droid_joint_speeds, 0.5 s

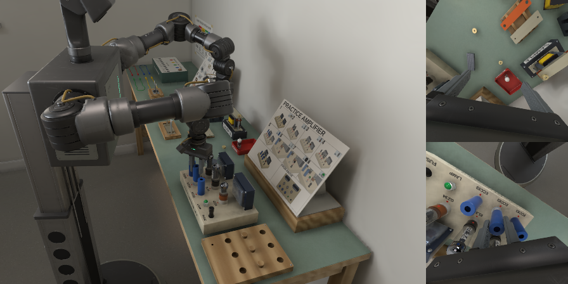R joints 96 -10 -114 101 -65 2 142, 402 41 126, 0 0 -100, -85 53 0, 28. L joints 110 46 -120 97 -73 12 97, 532 385 223, 0 0 -100, 67 74 0, 110. Torso joints 857. Base. Camera 353 -997 871, 9 85 -51, 100 -8 3

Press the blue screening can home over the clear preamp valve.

[-0.01, 0.00, -0.01, -0.01, 0.01, -0.01, -0.01, 1.00, 0.00, 0.00, 0.00, 0.00, 0.00, 0.00, 0.00, 0.00, -0.002, 0.000, 0.000, 0.000]
